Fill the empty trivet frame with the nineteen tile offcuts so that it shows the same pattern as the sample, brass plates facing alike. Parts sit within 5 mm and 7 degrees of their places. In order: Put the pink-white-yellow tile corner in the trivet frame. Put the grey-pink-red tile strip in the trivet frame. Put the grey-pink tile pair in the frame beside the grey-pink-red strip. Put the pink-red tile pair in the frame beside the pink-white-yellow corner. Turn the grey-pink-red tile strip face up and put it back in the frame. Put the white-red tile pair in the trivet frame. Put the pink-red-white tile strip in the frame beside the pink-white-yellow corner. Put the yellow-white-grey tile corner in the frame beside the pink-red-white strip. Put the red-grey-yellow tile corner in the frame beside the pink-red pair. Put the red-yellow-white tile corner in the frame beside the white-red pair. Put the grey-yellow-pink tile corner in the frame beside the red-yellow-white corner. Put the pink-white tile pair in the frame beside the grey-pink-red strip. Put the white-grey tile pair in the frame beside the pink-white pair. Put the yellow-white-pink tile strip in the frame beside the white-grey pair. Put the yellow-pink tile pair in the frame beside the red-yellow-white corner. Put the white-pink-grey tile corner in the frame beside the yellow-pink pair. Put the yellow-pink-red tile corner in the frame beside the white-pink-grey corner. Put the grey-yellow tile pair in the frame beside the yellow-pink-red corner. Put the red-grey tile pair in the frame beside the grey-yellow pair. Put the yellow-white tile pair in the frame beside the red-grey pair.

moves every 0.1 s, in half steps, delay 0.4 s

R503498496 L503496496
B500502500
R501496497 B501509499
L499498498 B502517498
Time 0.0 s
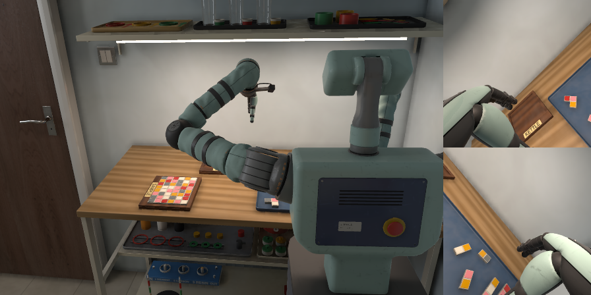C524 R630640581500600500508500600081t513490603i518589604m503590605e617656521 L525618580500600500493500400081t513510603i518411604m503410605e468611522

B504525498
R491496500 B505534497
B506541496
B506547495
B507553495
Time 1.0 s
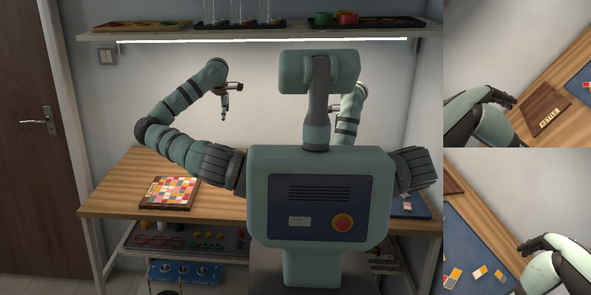C524 R600640587500600500510500600081t513490603i518589604m503590605e585656528 L494618588500600500491500400081t513510603i518411604m503410605e436611532

B509568494
B509566494
B509564494
B509561494
B508555494
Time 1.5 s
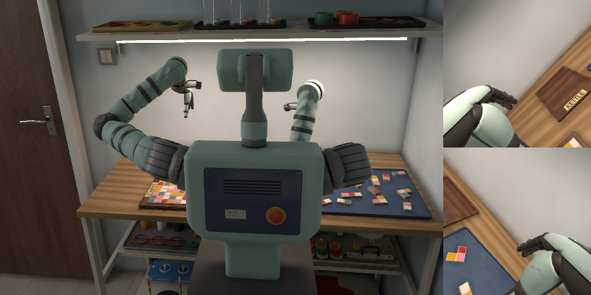C524 R565640595500600500512500599081t513490603i518589604m503590605e550656536 L460618599500600500488500401081t513510603i518411604m503410605e401611544

B507550495
B506544496
B505537497
B504530497
B503522498
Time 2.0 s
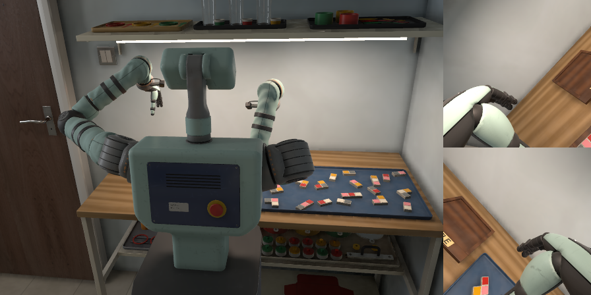C524 R536640603500600500514500599081t513490603i518589604m503590605e519656543 L431618609500600499486499401081t513510603i518411604m503410605e371610555

B502514499
hold
hold
hold
hold
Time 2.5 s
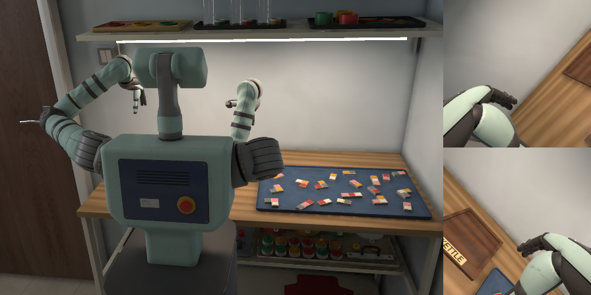C524 R523640606500600500515500599081t513490603i518589604m503590605e505656547 L417618613500600499485500401081t513510603i518411604m503410605e357610560

hold
hold
hold
hold
hold
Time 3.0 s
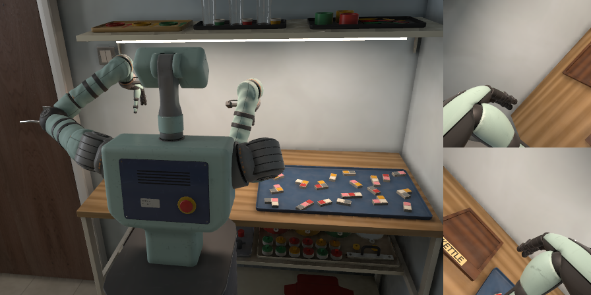C524 R523640606500600500515500599081t513490603i518589604m503590605e505656547 L418618613500600500485500401081t513510603i518411604m503410605e357611560

hold
hold
R504498498
R513498503500500496500
R527500509502500490500e527506505
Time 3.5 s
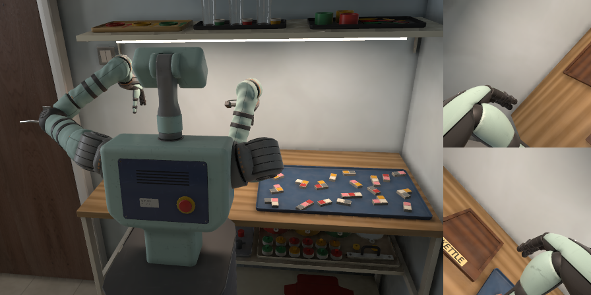C524 R523640606500600500515500599081t513490603i518589604m503590605e505656547 L418618613500600500485500401081t513510603i518411604m503410605e357611560

R542502517504502485500e537508506
R558502522505502479500e550510506
R576502527506502472500e563510505
R595498529508502462500e574510501
R614494532509502451500e584510498
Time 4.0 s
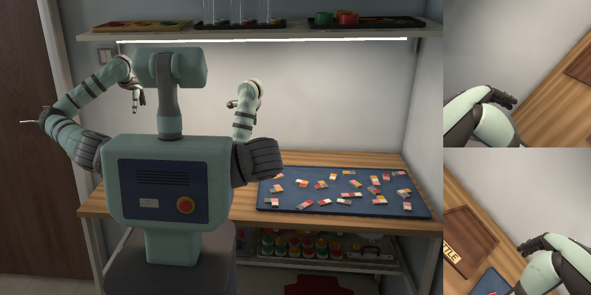C524 R529640609507600501516498599081t513490603i518589604m503590605e510657548 L418618613500600500485500401081t513510603i518411604m503410605e357611560

R636486531507502438500e593508494
R654472526503502425500e602506489
R670456518498502410500e609500481
R679436509489500394500e613496471
R675412498479500381500e615488461
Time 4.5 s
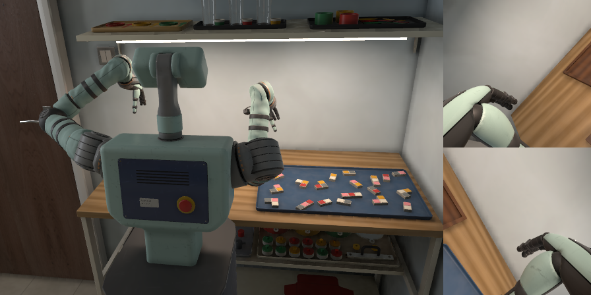C524 R558639618547588505514487598081t513490603i518589604m503590605e530660548 L418618613500600500485500401081t513510603i518411604m503410605e357611560

R660392485466502369500e615482454
R635380480452504359500e612474447
R604378484438510352500e607464440
R569388490425514350500e599454435
R542416499415518348500e590448430
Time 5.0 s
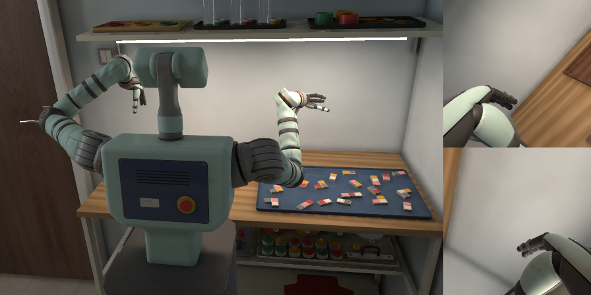C524 R607617619600504496504497600081t513490603i518589604m503590605e561657539 L418618613500600500485500401081t513510603i518411604m503410605e357611560

R525450505410520350500e581442429
R521490510404522356500e570438429
R530528505403522363500e558432433
R543556492403520372500e546430435
R563572473403520385500e537430439
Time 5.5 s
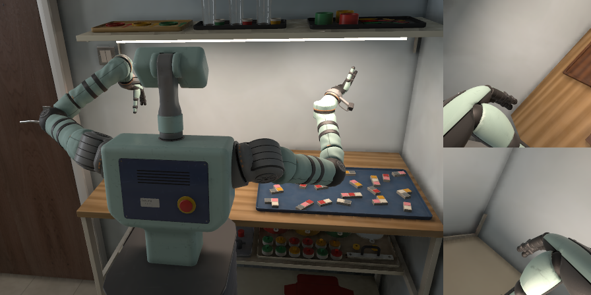C524 R623589619522408531549538578081t513490603i518589604m503590605e587644521 L418618613500600500485500401081t513510603i518411604m503410605e357611560

R577578453408516401500
R584572436413512416500
R586560421420512428500e514440460
R581546415429512442500e508452467
R568532421440510456500
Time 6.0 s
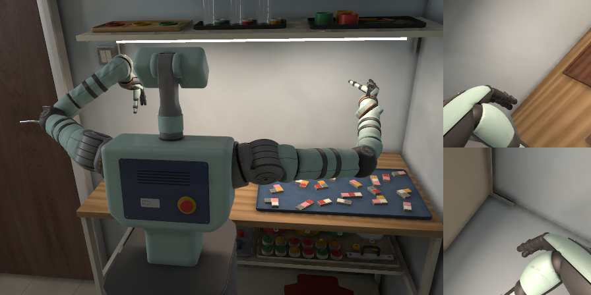C524 R635607617462490592592506539081t513490603i518589604m503590605e599626503 L418618613500600500485500401081t513510603i518411604m503410605e357611560

R553520431453506468500
R537508448467504478500
R520502468481504489500
R506498486
R498496496497500499500
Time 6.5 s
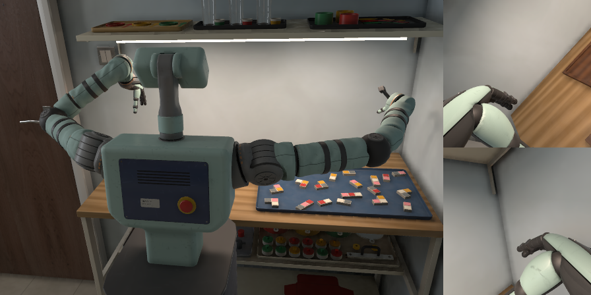C524 R657623595483561577592481535081t513490603i518589604m503590605e601613493 L418618613500600500485500401081t513510603i518411604m503410605e357611560

hold
hold
hold
hold
R496494496
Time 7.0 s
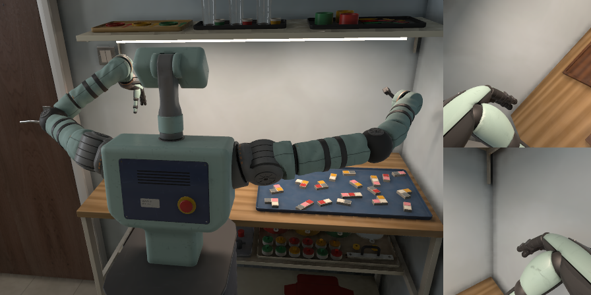C524 R660624591488569572591480535081t513490603i518589604m503590605e601610492 L418618613500600500485500401081t513510603i518411604m503410605e357611560

R494492496
R494492496
hold
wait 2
R499504498e500512504 L497506499e496494496
R497518499e500520504 L498520501e488490490
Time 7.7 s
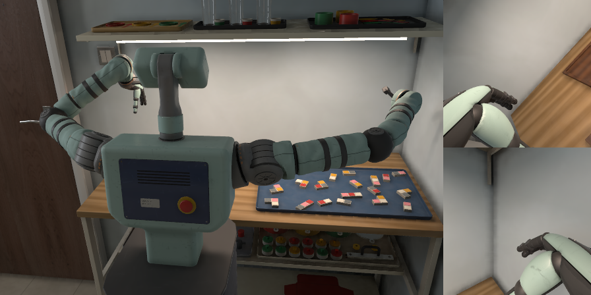C524 R659623591488569572591480535081t513490603i518589604m503590605e601609491 L418618613500600500485500401081t513510603i518411604m503410605e357611560

R497534499e502526504 L498532501e487498493
R498544501e501532502 L498544501e488514495
R498550501e501532502 L496552502497500499500e488520495
R497546499498500501500e501530502 L497548499e491524500
R496536496e499524503 L496536497e495528503
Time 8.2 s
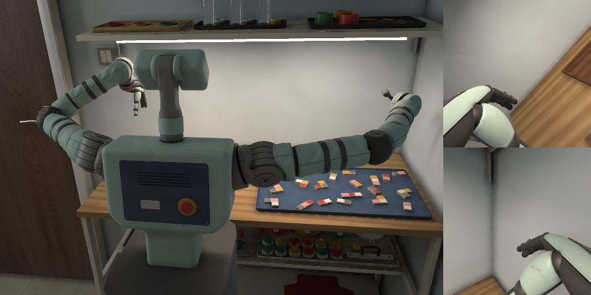C524 R660628591488569572591480535081t513490603i518589604m503590605e601613492 L418623613500600499485499401081t513510603i518411604m503410605e355610559

R497532495e498522501 L498534496e496530504
R497532495e499522503 L496534497e496534506
R498526496e497516504 L496528497e498528505
R496526496e494510505 L498528496e497526504
R493532499e488496512 L498534496e496534506
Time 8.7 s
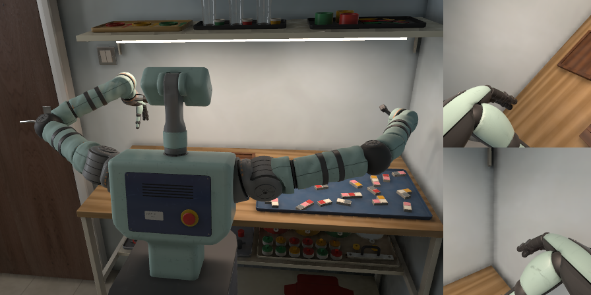C524 R660642591487569571592481535081t513490603i518589604m503590605e601620492 L419637614500600498485498401081t513510603i518411604m503410605e352617558

R495530498e483484520 L498532496e496536506
R498520492502500499500e481486516 L496524497502500499500e498532505
R497510490e485500510 L496514493e499530507
R497496490503500501500e492504502 L496500493e501514502
R497492490e499504498
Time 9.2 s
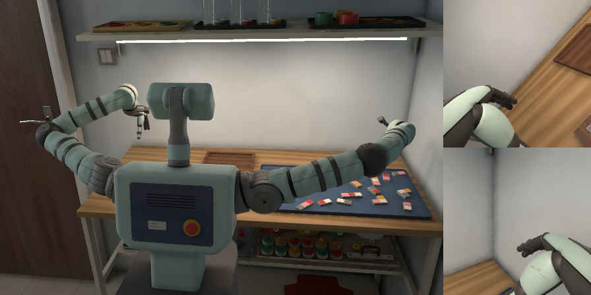C524 R659652592487569571591480535081t513490603i518589604m503590605e598620494 L419646614500600498485498401081t513510603i518411604m503410605e351625559

hold
R496502493500500500500 L498500496500500500500
R496502497
R497502499 L498502501
R497514499e503516505 L499516503e501512506
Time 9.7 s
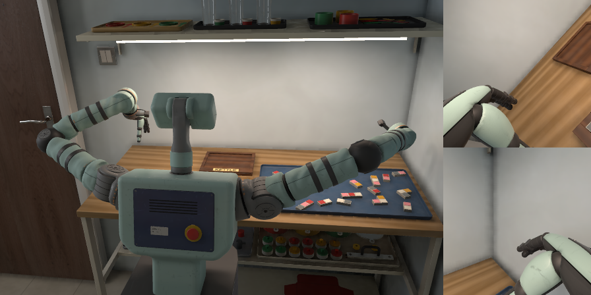C524 R660652591488568572591480535081t513490603i518589604m503590605e596620495 L418647613500600499485499401081t513510603i518411604m503410605e351628559

R497532499497500499500e502530508 L499534503e501530511
R498544501e501540511 L499544503498500501500e500544513
R498546501e500542509 L498546501e499546512
R496538497e498542505 L496540497e497546508
R498520492502500499500e494538501 L496522493502500499500e499544512
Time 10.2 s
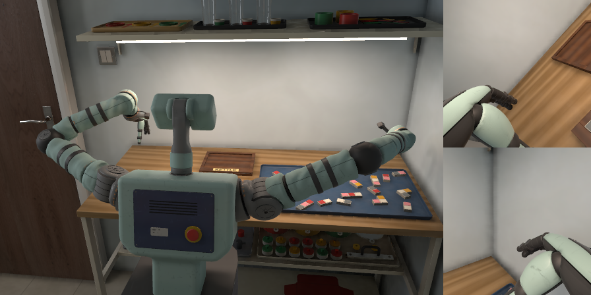C524 R660657591488569571591480535081t513490603i518589604m503590605e596623496 L418652613500600499485499401081t513510603i518411604m503410605e351631560

R497500490503500501500e496526497 L497502490e500530509
R496490493 L498492492502500499500
R499490494502500499500
hold
L498502501
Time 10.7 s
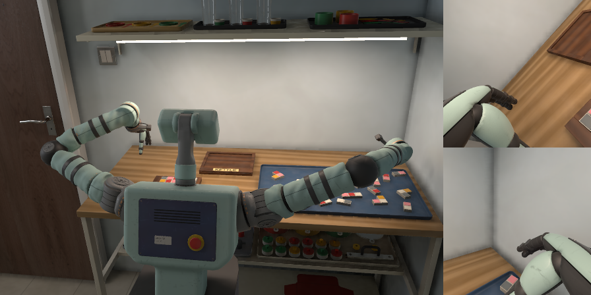C524 R659666591488569572591480535081t513490603i518589604m503590605e595633496 L418661613500600499485499401081t513510603i518411604m503410605e350642562

Rt500501501i500499501m500498500
R496500493494512501500t500507501i500493501m500493500 L494498496
R496498487488528499500t500511501i500488501m500488500 L488494490
R489496487488532499500t500513501i500490500m500488500 L482490487
R485498492489530501500t500506500i500494499m500494500 L479490486
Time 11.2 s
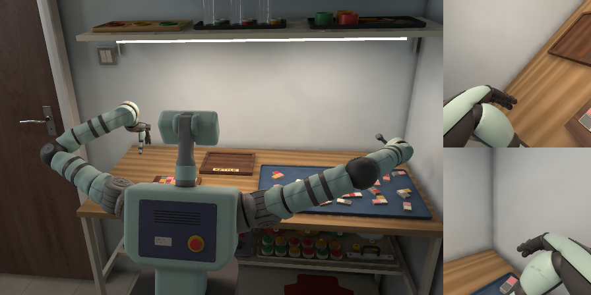C524 R660665591488568572591479535081t513490603i518589604m503589605e595633495 L418660613500600499485500401081t513510603i518411604m503410605e350642562

R488504495487530502500t500505500i500500499m500495500e439442579 L481490485
R488508495486528503500t500501500m500499500e447462573 L484490486
R488510490485532505500t500509500i500496500m500497500e465480546 L478488482
R489508483483544506500t500501500i500501500m500499500e482492527 L466480472
R490504480482552504500t500507500i500496500m500497500e491500522 L460474464
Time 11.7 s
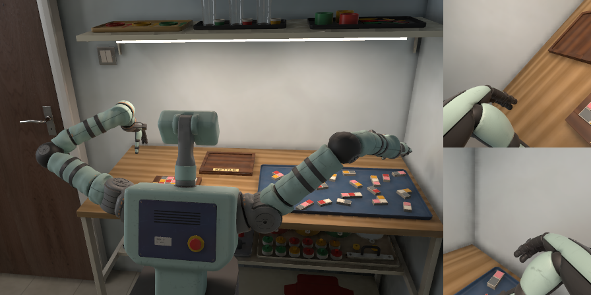C524 R658666588507576565598482510061t513503605i518576606m503577605e581614509 L414658610500600500485500401081t513510603i518411604m503410605e348641556

R487508478479558508500t500498500i500499500m500499500e498508532 L450472458
R483516475479564512500t500498500e502516544 L440468452
R481520471479564517500e503524552 L437464449
R481524467481564521500e506534557 L434464448
R480528465484566521500e509542558 L434466448
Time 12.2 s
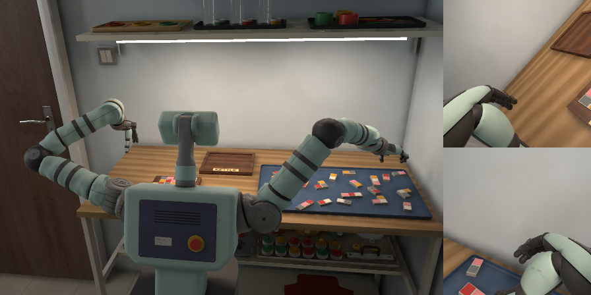C524 R656670584525586544595487471052t513508605i518574605m504573605e576611518 L404653602500600500485500401081t513510603i518411604m503410605e343637540

R480528463485564523500e512548556 L437466449
R480530459488564526500e517556547 L443466452
R478532455493564526500e525562537 L446470455
R476534452495564527500e528562524 L454474461
R477534449500564527500e528560515 L462478468e499510485
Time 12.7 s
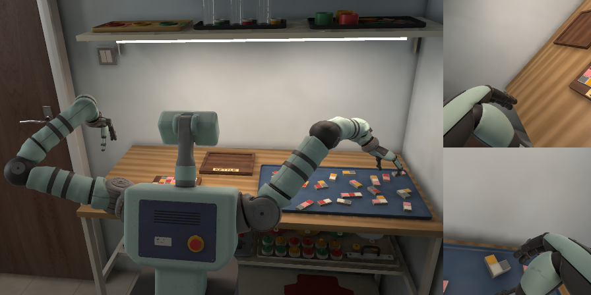C524 R650677575525596511562493422055t513506605i518573605m504573605e578620532 L386644589501600500485500401081t513510603i518411604m503410605e342636515

R480530454503554523500e522548509 L473484478e496512500
R482522464502540517500e515534504 L482490487e496508506
R488510479501522511500 L489494492e496504506
L496496496
hold
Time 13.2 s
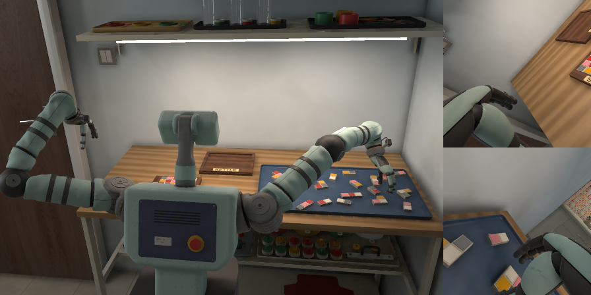C524 R644687562504600500509500400055t513506605i518573605m504573605e585635536 L375638579501600500485500401081t513510603i518411604m503410605e343640506

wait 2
R498498496
hold
L498496496
hold
R498496496
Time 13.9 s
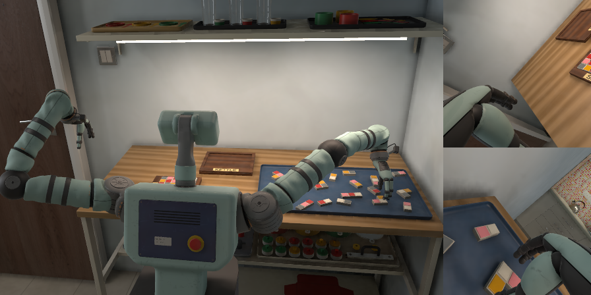C524 R642689560499600500499500400055t513506605i518573605m504573605e586637536 L374637579500600500485500401081t513510603i518411604m503410605e342640506

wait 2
R498514496
R499530498499500498500
R499528498
R499518498
R498508496
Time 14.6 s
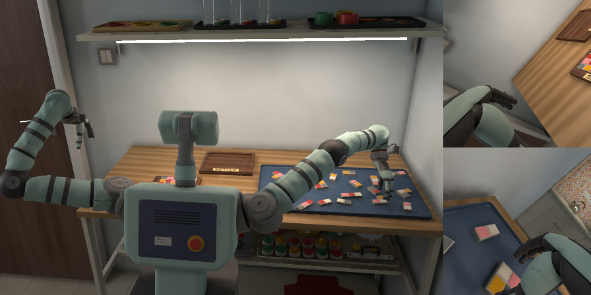C524 R642690560499600500499500400055t513506605i518573605m504573605e586637536 L373637578500600499485500401081t513510603i518411604m503410605e343640506

R498500496502500499500
hold
hold
hold
hold
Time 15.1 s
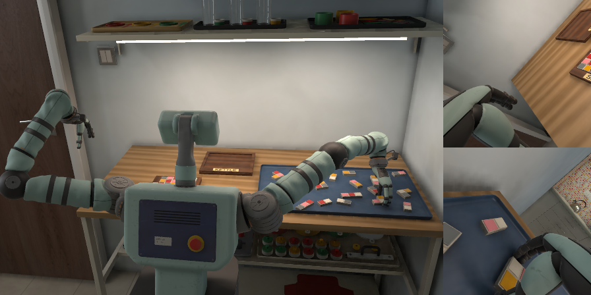C524 R643695560500600500499500400055t513506605i518573605m504573605e587639536 L373637578500600499485500401081t513510603i518411604m503410605e343640506

hold
R498498496
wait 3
Rt500504500i500496500m500495500
hold
Rt500504500i500496500m500495500
Rt500504500i500495500m500495500
Rt500504500m500498500
Rt499500500i500500499m500499500
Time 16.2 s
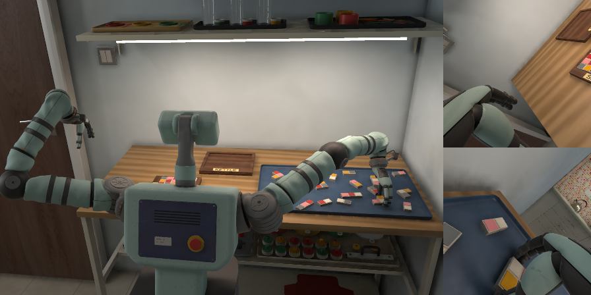C524 R643695560500600500499500400050t513508605i518571605m504570605e587639536 L373637578500600499485500401081t513510603i518411604m503410605e343640506

Rt500505500i500498500
Rt500509499i500496499m500497499
R498492496t501510499i500494500
R498484496t501510499i500494500m500495499
R499476498500490500500i500493500
R496470497500474500500
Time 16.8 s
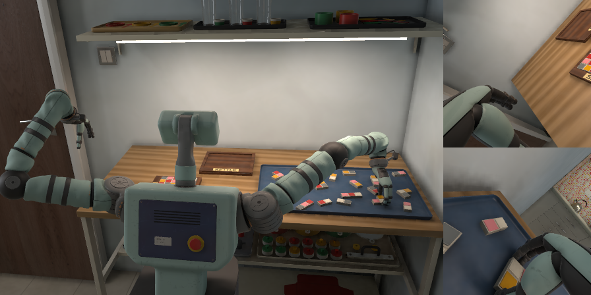C524 R643695560500600500499500400047t513509605i518568605m504568605e587639536 L373637578500600499485500401081t513510603i518411604m503410605e343640506

R494468496500456500500t500510499
R494472496497438499500
R490478498497428499500
R486482503500424500500
R482484504500424500500
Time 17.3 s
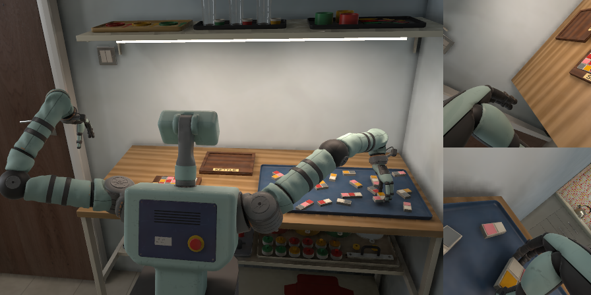C524 R643690560500600500513500401045t513510605i518567606m504568605e586631531 L373637579500600499485499401081t513510603i518411604m503410605e343640506

R478486504500426500500
R470488508500426500500
R464488509499424498500
R459488512499424498500
R453488512500426500500e492492439
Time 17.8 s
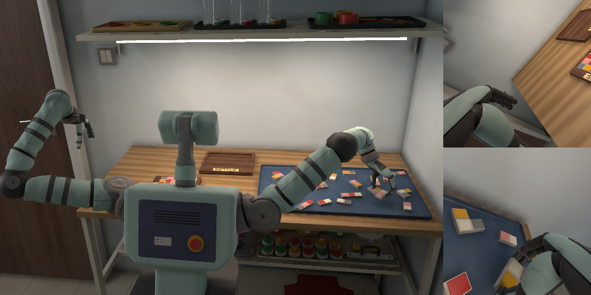C524 R639686561501600499575499433045t513510605i518567606m504568605e587620512 L373637578500600499485499401081t513510603i518411604m503410605e342640506

R445488516500426500500e498504438
R435490521502426499500e501510444
R422492528502424499500e503514452
R408492535500424500500e504514467
R394492544501428502500e506512486
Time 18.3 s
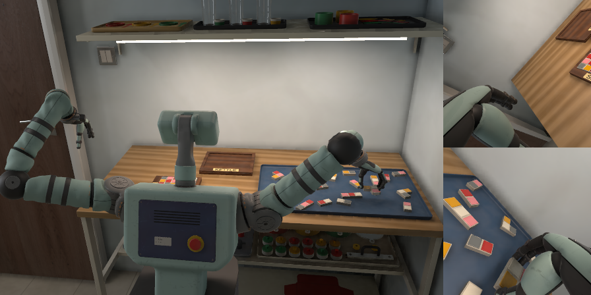C524 R628684565503600500600497501045t513510605i518567606m503568605e583616494 L373637578500600499485499401081t513510603i518411604m503410605e343640506

R386494550503434501500e514516502
R382496554503442501500e524522522
R381496557503452501500e535532543
R389496555501462502500e544544556
R404498550501470502500e548560570
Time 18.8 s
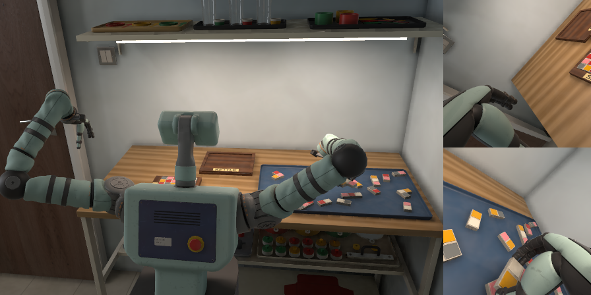C524 R603683575504600503575496566045t513510605i518567606m503568605e584619487 L373637578500600499485500401081t513510603i518411604m503410605e343640506

R416498546501476502500e562604585
R424498545502482504500e567664612 L501496497
R425498546502486504500e539658628
R418500550501484502500e499604628
R403498557503484501500e476552622
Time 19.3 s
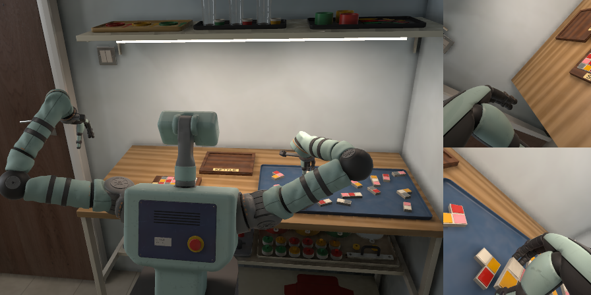C524 R574682591504600505543494590045t513510605i518567606m503568605e597635503 L373637579500600499485500401081t513510603i518411604m503410605e343640506

R392498565503484501500e456512622
R390498570502484499500e445486614
R391498572503488501500e435472604
R394500575503490501500e428466594
R397502576503492501500e420468587
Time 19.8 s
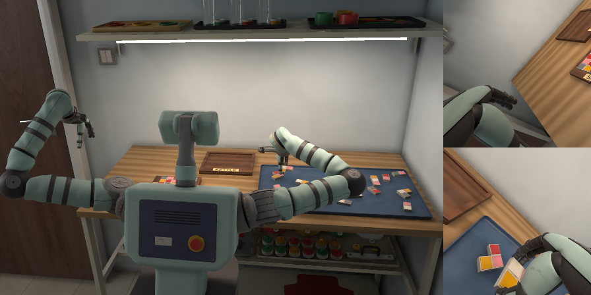C524 R550683606501600506528494596045t513510605i518567606m503568605e597659537 L374637579500600499485500401081t513510603i518411604m503410605e343641507

R399502579504494503500e411482582
R401502583504494503500e406482571
R402502582e398484564
R403502584504498503500e390490557
R406506585
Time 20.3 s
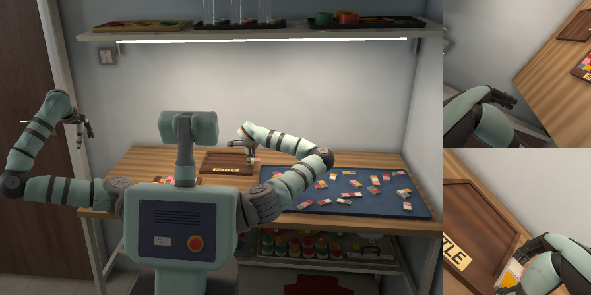C524 R520684628502600507518493598045t513510605i518567606m503568605e575650564 L373637578500600499485500401081t513510603i518411604m503410605e342641507

R409506586e374506538
R427510572e387512525
R448510553504500503500
R474508529
hold
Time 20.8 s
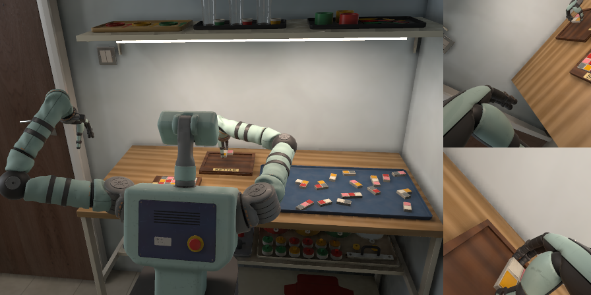C524 R492686652502600507515492599045t513510605i518567606m503568605e543647579 L373637579500600499485499401081t513510603i518411604m503410605e343641507

R507500501
hold
R504500498501500502500
R504508498502500504500
R505516497502498504500
